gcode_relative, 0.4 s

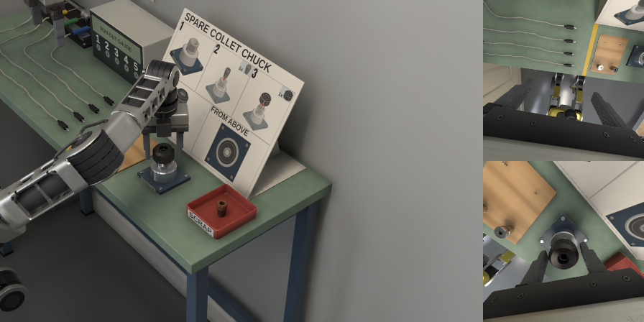R 489 -198 75, 0 0 -100, 88 -47 0, 60. L 382 129 266, 0 0 -100, 0 -100 0, 110. Base. Camera -258 -1436 1221, 48 61 -63, 81 -59 5

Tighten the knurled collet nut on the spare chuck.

T1 G91 G1 X0.2 Y0.2 Z-0.3 A0.0 B0.0 C29.1 S60.2
